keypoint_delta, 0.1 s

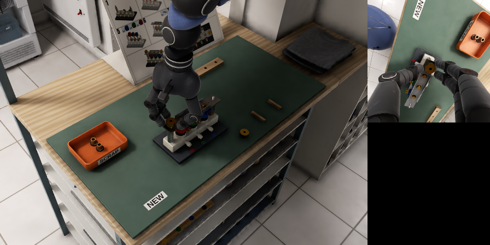R -4 657 642, -5 100 4, -90 -6 42, 26, tips 0 -24 177, 15 24 178, -15 24 178. Base. Camera 785, 3 72 69, 100 -4 0

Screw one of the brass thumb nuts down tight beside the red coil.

R500498499503501498495501502t500498500i500501500m500501500 B500500500
